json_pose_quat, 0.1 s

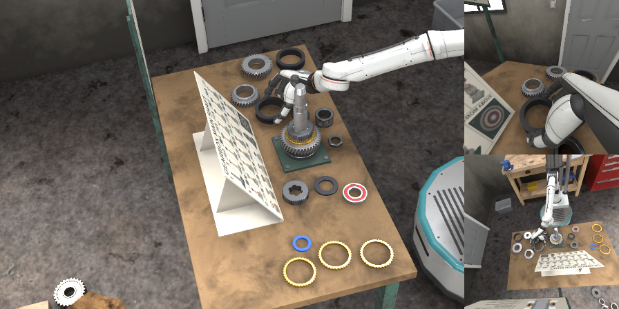R 830 -218 33, 57 6 -82, 10 -99 0, 65, tips 21 8 177, 21 124 178, 9 64 88, -14 61 80, -31 59 72. Camera 1065 1255 1510, -4 -66 -75, -98 15 -9
{"arm": {"position": [0.830, -0.218, 0.033], "rotation": [0.014, -0.953, -0.049, -0.297], "gripper": 0.065, "thumb": [0.021, 0.008, 0.177], "index": [0.021, 0.124, 0.178], "middle": [0.009, 0.064, 0.088], "ring": [-0.014, 0.061, 0.080], "little": [-0.031, 0.059, 0.072]}}

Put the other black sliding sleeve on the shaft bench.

{"arm": {"position": [0.830, -0.217, 0.026], "rotation": [0.013, -0.953, -0.047, -0.298], "gripper": 0.050, "thumb": [0.024, 0.043, 0.174], "index": [0.024, 0.089, 0.175], "ring": [-0.015, 0.060, 0.080], "little": [-0.030, 0.059, 0.073]}}
